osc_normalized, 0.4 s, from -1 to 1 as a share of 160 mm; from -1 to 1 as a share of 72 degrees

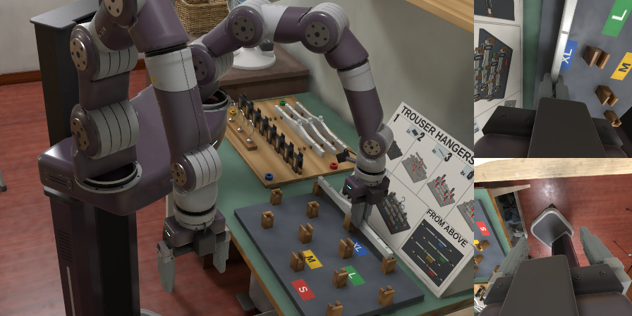R 311 -278 211, 0 0 -100, -52 -85 0, 94. L 486 209 73, 0 1 -100, -63 -77 -1, 10. Base. Camera 693 -936 931, -36 76 -53, 89 46 6

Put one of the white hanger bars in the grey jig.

[0.000, 0.000, 0.000, 0.000, 0.000, 0.000, -1.00, -0.003, -0.002, -0.030, 0.000, 0.000, 0.000, 1.00, 0.000, 0.000, 0.000]
